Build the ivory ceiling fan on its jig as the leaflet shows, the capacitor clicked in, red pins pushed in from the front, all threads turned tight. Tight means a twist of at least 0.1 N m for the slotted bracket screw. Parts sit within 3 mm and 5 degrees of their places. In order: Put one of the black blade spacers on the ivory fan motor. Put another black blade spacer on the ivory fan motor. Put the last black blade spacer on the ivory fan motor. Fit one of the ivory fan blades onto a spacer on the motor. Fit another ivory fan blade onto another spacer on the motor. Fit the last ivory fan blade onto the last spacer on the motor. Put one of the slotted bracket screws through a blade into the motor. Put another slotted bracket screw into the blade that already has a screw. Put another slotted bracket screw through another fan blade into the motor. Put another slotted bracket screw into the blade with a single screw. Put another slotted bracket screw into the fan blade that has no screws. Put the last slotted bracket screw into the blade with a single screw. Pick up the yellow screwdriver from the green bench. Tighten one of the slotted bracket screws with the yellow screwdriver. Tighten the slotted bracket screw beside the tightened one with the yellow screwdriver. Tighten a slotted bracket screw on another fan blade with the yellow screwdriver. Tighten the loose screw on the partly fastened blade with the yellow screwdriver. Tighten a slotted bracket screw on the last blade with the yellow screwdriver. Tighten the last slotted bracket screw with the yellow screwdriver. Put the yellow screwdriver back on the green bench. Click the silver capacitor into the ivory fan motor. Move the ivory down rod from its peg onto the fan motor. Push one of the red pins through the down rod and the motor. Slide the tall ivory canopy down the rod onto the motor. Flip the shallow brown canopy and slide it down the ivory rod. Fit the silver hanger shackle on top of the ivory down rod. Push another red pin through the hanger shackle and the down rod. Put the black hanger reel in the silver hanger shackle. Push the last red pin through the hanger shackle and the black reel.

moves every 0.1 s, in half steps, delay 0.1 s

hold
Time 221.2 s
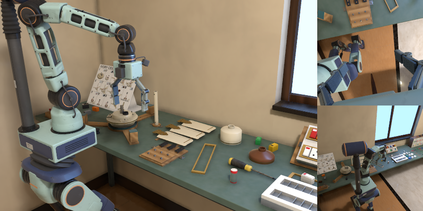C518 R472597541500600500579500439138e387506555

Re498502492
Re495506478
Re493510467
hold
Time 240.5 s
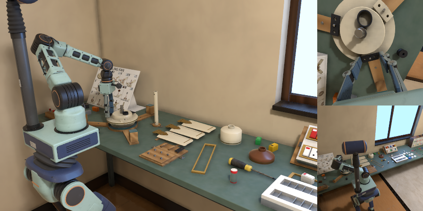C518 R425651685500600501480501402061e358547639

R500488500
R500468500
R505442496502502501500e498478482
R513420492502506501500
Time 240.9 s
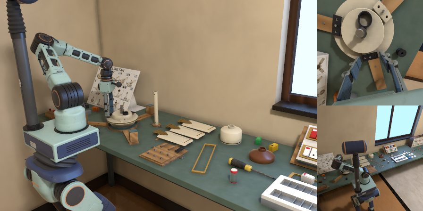C518 R425646685500600501480501402061e357544636

R530416476501510503503
R554428457499512504500
R575452439498514506500e548468500
R585476429498516506500e553478511
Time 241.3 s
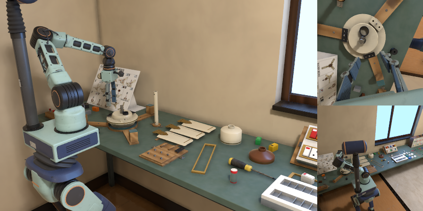C518 R434629678498600502473501404064e364536633

R588496424499514504500e558482517
R587506421501514503500e562486519
R586514420499514502500e565492521
R585518421497512501500e570496521
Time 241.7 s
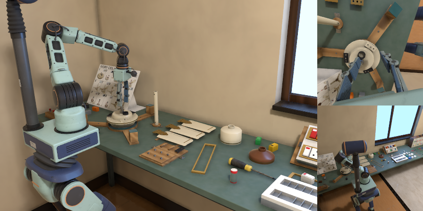C518 R453629661495600503462500408064e378532637

R584522423498510499500e573500519
R583524420498512499500e578504520
R581524419498512499500e582506517
R580526421498510499500e586510515
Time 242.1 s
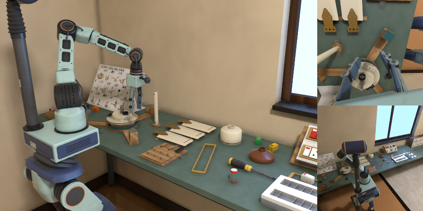C518 R472634644494600502454499411064e396532641

R582526418499510497500e591514511
R581526419499510497500e591516507
R580528418498510496500e593520501
R578528417498510496500e591522495
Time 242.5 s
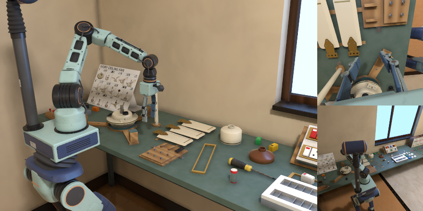C518 R488639628495600503448499415064e412535643

R578526417498510496500e593524489
R577528419498510496500e594528485
R574528419498510496500e590530480
R573528417499510494500e587532473
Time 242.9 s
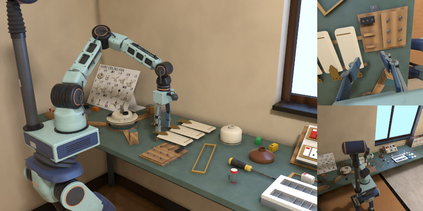C518 R507646607496600501441499420064e439542639

R569528423499510494500e578532472
R556528436499510494500e561528476
R538528456499508494500
R518530480
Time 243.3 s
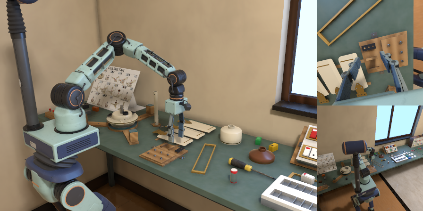C518 R521652592499600501435500424064e454549634

R504524498499502497500
hold
hold
hold
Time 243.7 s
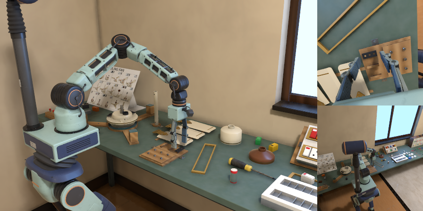C518 R522656591500600501434501425064e455550634

R500500500
R500502500
R502514501
R503526502
R503530502498500499500
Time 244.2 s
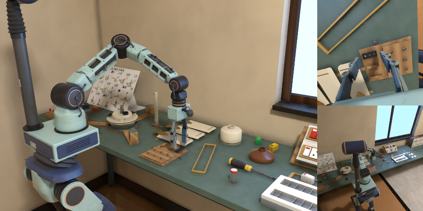C518 R522658591500600501434501425064e456551634

R502526501
R500514500
hold
R500500500
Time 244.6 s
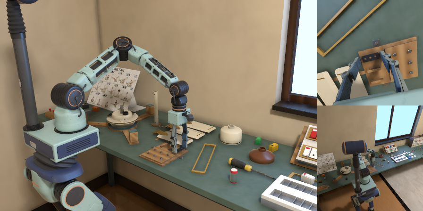C518 R523663591501600500434501425064e457553634

R500500500500500500484
hold
hold
hold
hold
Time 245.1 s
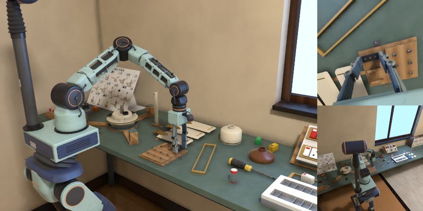C518 R523663591501600500434500425051e457553634

hold
R500492500500500500496
R500478500e493494503
R500472500
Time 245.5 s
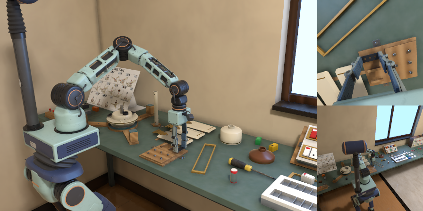C518 R523661591501600500434501425051e456553634

R500474500
R500482500
R500492500
hold
